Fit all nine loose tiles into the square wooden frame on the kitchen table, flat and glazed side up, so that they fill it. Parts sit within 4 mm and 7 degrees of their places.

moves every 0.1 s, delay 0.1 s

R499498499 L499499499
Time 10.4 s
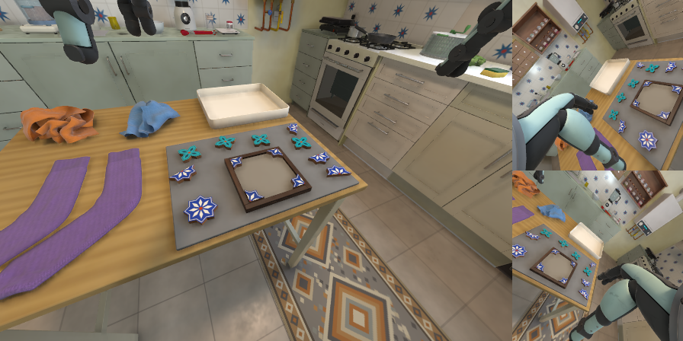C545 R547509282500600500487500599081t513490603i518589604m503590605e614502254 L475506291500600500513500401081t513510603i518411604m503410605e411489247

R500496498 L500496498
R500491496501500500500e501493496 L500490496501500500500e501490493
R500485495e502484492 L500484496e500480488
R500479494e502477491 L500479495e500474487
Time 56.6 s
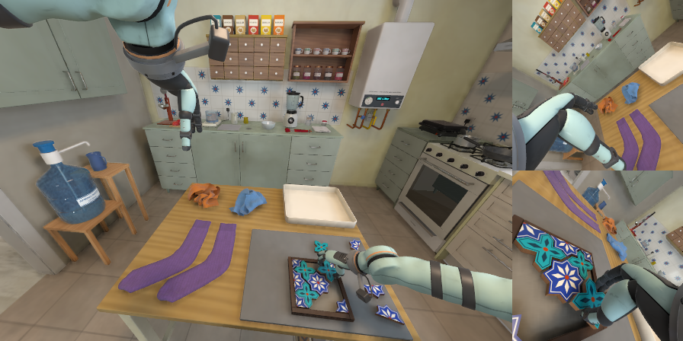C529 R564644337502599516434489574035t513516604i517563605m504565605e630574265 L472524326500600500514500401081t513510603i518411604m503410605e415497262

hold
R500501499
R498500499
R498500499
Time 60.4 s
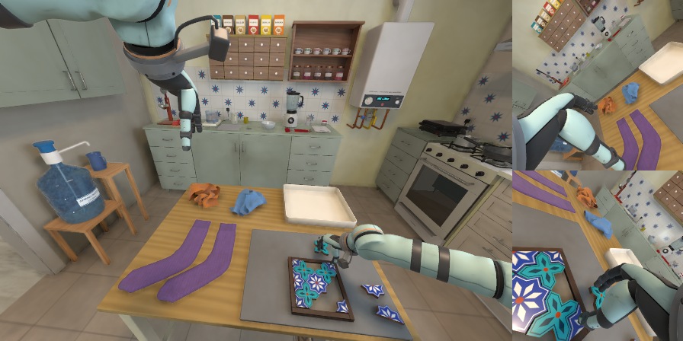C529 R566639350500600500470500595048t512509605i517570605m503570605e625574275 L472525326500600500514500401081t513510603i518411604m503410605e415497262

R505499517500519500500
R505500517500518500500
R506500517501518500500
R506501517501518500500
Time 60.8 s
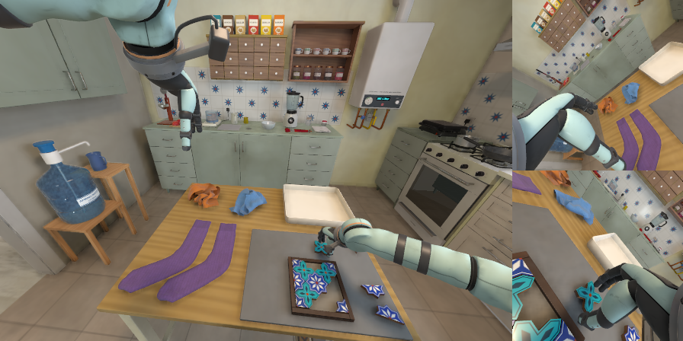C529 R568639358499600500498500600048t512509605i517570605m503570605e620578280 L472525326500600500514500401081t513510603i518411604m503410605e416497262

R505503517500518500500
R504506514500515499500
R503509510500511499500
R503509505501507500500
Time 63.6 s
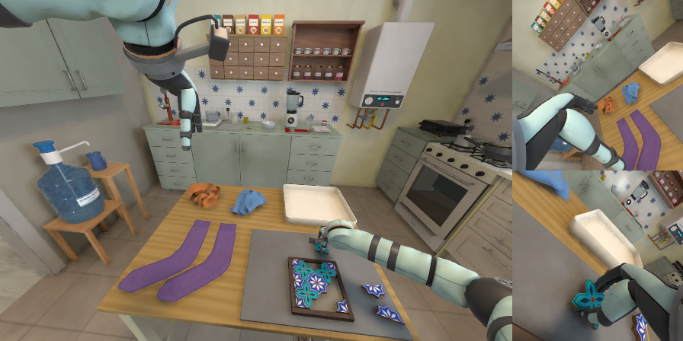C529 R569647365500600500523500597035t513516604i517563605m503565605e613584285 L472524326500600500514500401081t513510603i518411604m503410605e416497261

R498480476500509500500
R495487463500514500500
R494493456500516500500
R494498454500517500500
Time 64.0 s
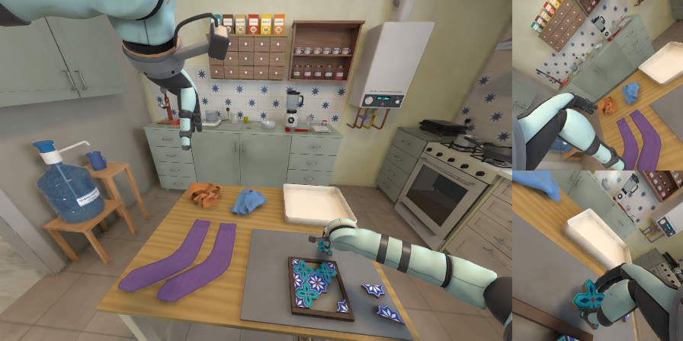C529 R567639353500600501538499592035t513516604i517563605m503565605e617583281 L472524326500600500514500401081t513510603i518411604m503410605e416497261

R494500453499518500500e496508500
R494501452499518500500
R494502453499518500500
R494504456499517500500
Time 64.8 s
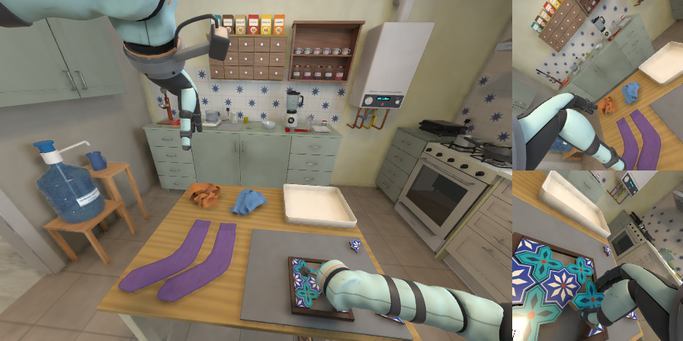C529 R562642319500600501574500567035t513516604i517563605m503565605e615598273 L472524326500600500514500401081t513510603i518411604m503410605e416497262

R502503499
hold
Rt500516497i501490498
hold
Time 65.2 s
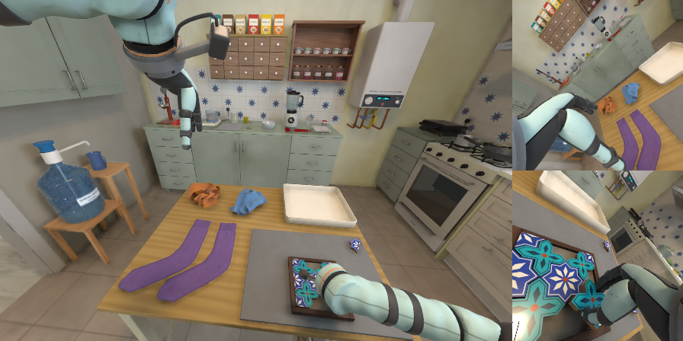C529 R562643319500600500575500566035t513516604i517563605m503565605e615599272 L472524326500600500514500401081t513510603i518411604m503410605e416497262

hold
hold
hold
R502501500
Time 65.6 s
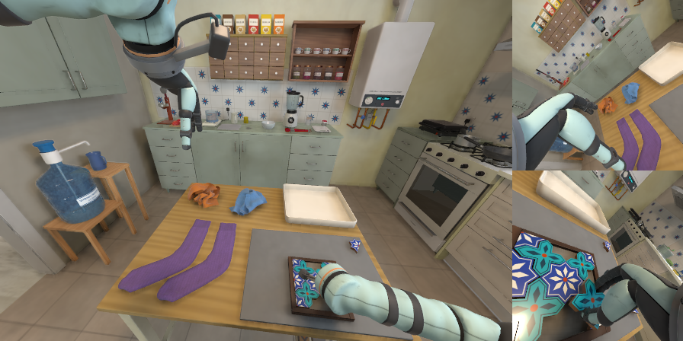C529 R562643319500600500575500566036t512516604i518563605m503565605e615599272 L472524326500600500514500401081t513510603i518411604m503410605e416497262

hold
hold
hold
R502501499500501500500
R502502500500502500500
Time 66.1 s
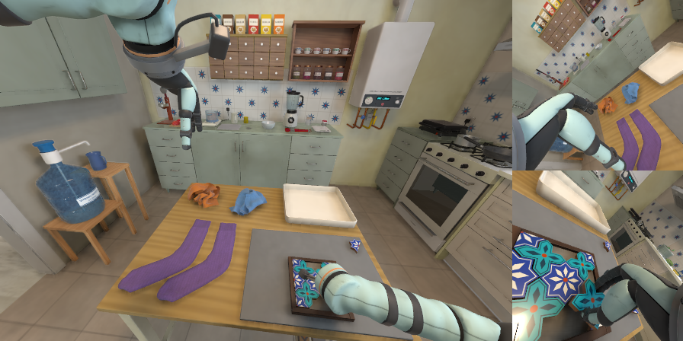C529 R562643319500600500575500566036t512516604i518563605m503565605e615599272 L472524326500600500514500401081t513510603i518411604m503410605e416497262

R501503500
R501504499
R502505499
R502506499
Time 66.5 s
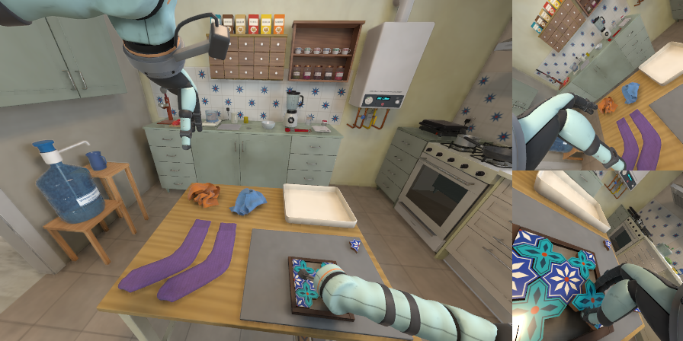C529 R562645319500600500576500565036t512516604i518563605m503565605e614600272 L472524326500600500514500401081t513510603i518411604m503410605e416497262

R502505499
R501504499t501512498i500493499m500495499
R501503500t500504500i500498500m500498500
Rt500499500i500501500m500501500
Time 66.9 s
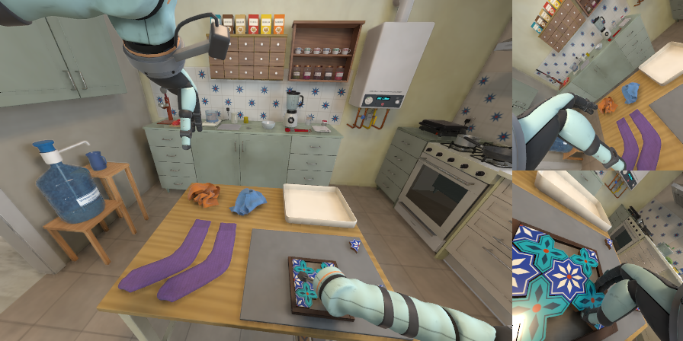C529 R562647320500600500576500565036t512515604i517563605m504565605e614601272 L472524326500600500514500401081t513510603i518411604m503410605e416497262

Rt500499500i500501500m500502500
R501501499t500499500i500502500m500502500
Rt500498500i500502500m500503500
Rt500497500i500503500m500503500
R502499499t500497500i500503500
R502494499t500497500m500501500
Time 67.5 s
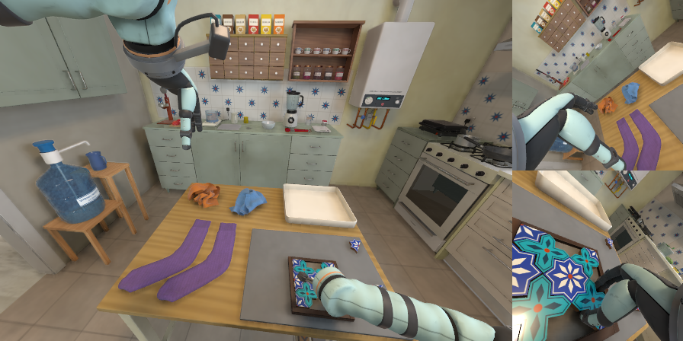C529 R562647320500600500576500565043t512512605i517566605m504569605e614601272 L472524326500600500514500401081t513510603i518411604m503410605e416497262

R502489500t500497500i500503500
R507484505t501492500i500508500m500506500
R513482512500498500500t501492500i500508500m500507500
R523486523500497500500
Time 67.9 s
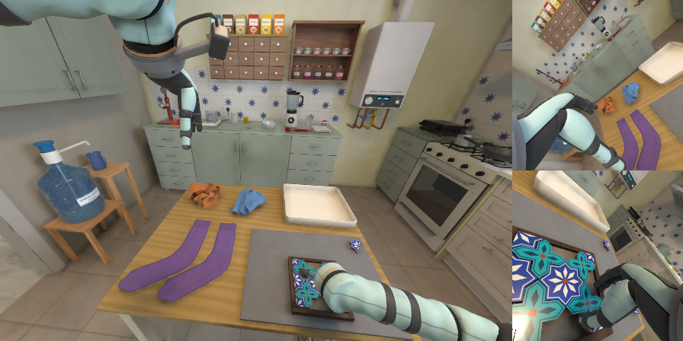C529 R564642321500600500576500566053t512507605i517572605m504572605e616597273 L472524326500600500514500401081t513510603i518411604m503410605e416497262

R531492533500496500500i500503500
R535496537501495501500
R536499538501495501500t500499500
R536500538501495500500
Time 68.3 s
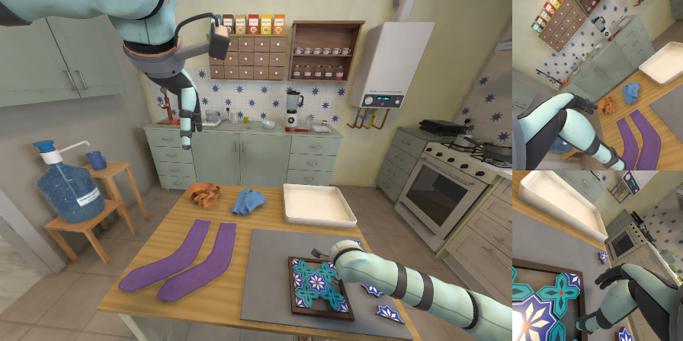C529 R577639336499600500571500570062t513502605i518576605m504576605e621590271 L472524326500600500514500401081t513510603i518411604m503410605e416497262

R535499538501495500500
R535499537501495500500
R535500537501495500500
R535503537501495500500
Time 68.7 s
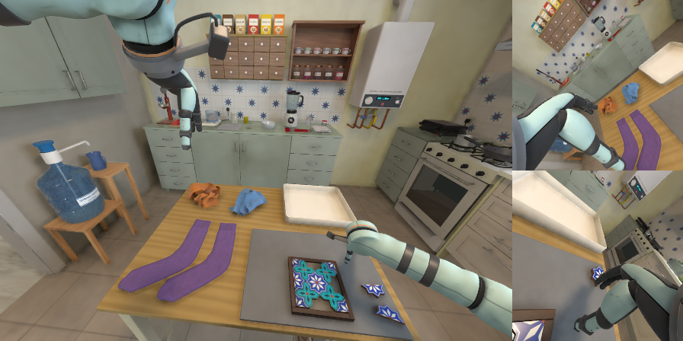C529 R592639354499600500565501576062t513502605i518577605m504576605e621586274 L472524326500600500514500401081t513510603i518411604m503410605e416497261

R533506535501496500500
R526509527501497500500
R517511517501497499500
R509510508
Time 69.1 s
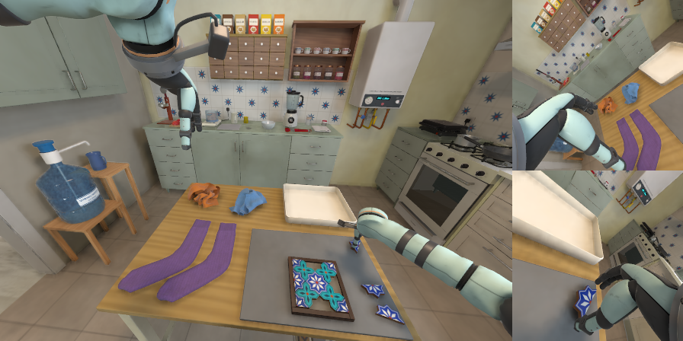C529 R604641368499600500561501579062t513502605i518577605m504576605e618587278 L472524326500600500514500401081t513510603i518411604m503410605e415497261

R504507501
R501504498
hold
hold
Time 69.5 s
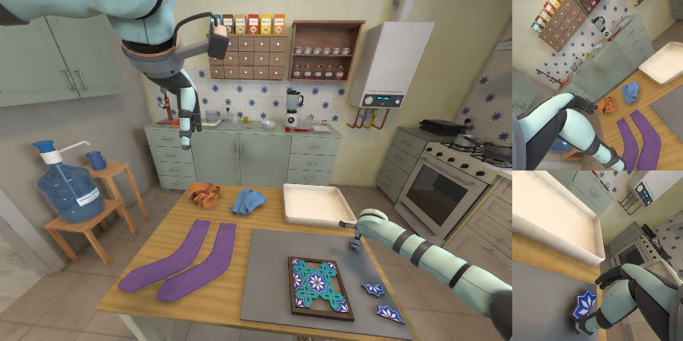C529 R605644369500600500560500580062t513502605i518577605m504576605e617588278 L472524326500600500514500401081t513510603i518411604m503410605e415497261

hold
R501500499
R501500499
R501504499
R501508498t500502500i500498500m500499500
R501510498t500504500m500498500
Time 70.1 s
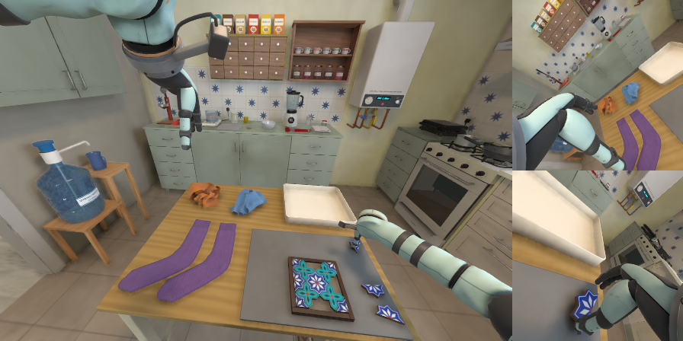C529 R605646369500600501560499580062t513502605i518577605m504576605e616589278 L472524326500600500514500401081t513510603i518411604m503410605e416497261

R501511499t500502500
R501509499t500502500m500499500
R501505498t500507500i500495500m500497500
Rt500501500i501500500m500499500
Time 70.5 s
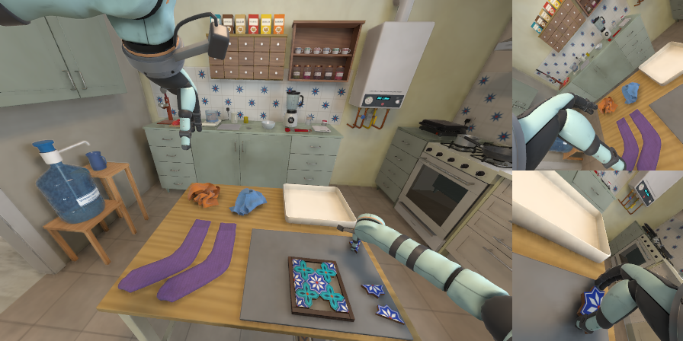C529 R605650369500600500560500580058t513504605i517575605m504575605e615590278 L472524326500600500514500401081t513510603i518411604m503410605e415497261

Rt500507500i500496500m500497500
Rt500501500i500498500
Rt500504500i500496500m500495500
Rt500499500i500501500m500495500
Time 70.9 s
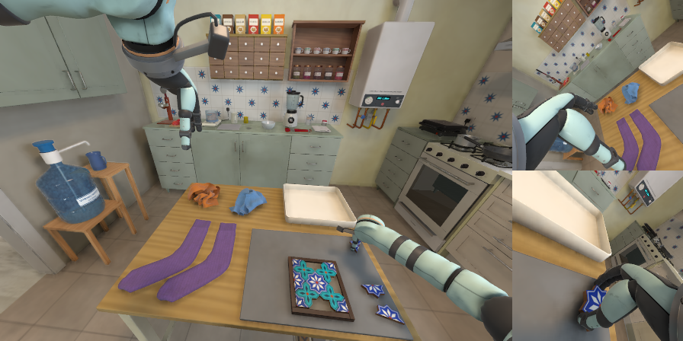C529 R605650369500600501560499580051t513509605i518572605m504572605e615590278 L472524326500600500514500401081t513510603i518411604m503410605e415497261

Rt500503500i500498500m500499500
Rt500510499i500495500m500499500
Rt501517498i500490499m500497499
Rt501517498i500490499m500496499
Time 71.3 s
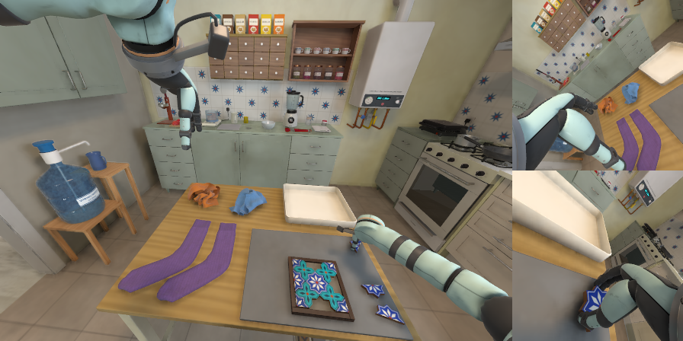C529 R605650369500600501560499580048t513510605i518571606m504571605e615590278 L472524326500600500514500401081t513510603i518411604m503410605e415497261

Rt501517498i499488499m500493499
Ri499488499
hold
hold
